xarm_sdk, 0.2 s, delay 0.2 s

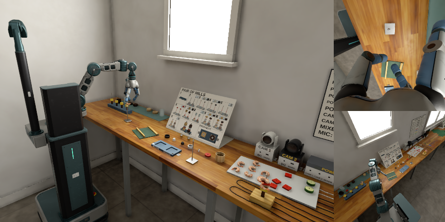R -175 -528 1079, 1 4 -100, -80 -60 -4, 20, tips 0 -20 158, 124 0 138, 0 19 157, -124 0 139. Base. Camera -1598 402 1558, 69 -65 -33, -68 -74 2
arm.set_servo_cartesian([-175.5, -528.0, 1079.0, -177.9, 1.7, -53.1])
arm.set_gripper_position(107)
arm.move_thumb(0.0, -19.9, 157.6)
arm.move_index(123.7, 0.0, 138.5)
arm.move_middle(0.0, 19.3, 157.0)
arm.move_ring(-123.6, 0.0, 138.6)
base.move(0.0, 0.0, 0.0)

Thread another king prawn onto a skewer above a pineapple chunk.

arm.set_servo_cartesian([-175.8, -528.2, 1078.9, -178.0, 1.8, -53.2])
arm.set_gripper_position(108)
arm.move_thumb(0.0, -20.0, 157.6)
arm.move_index(123.7, 0.0, 138.9)
arm.move_middle(0.0, 18.8, 157.0)
arm.move_ring(-123.1, 0.0, 138.9)
base.move(-18.4, 0.0, 0.0)
